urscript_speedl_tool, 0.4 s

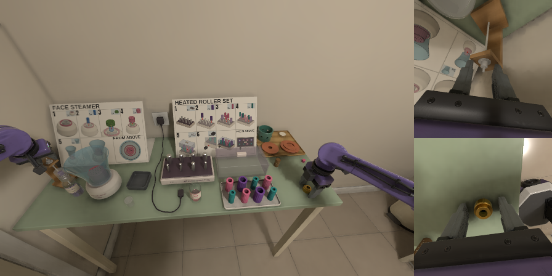R 429 604 392, -1 100 0, 12 0 -99, 56. L -634 468 439, -34 83 45, -80 0 -60, 36. Base. Camera 619, 0 64 77, 100 0 0

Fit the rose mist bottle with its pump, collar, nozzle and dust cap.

speedl(in_tool([-0.002, -0.001, 0.001, 0.00, 0.01, 0.00]), a=5) # right
rq_move(254) # right
speedl(in_tool([0.000, 0.000, 0.000, 0.00, 0.00, 0.00]), a=5) # left
rq_move(255) # left
set_base([0.000, 0.000, 0.000])
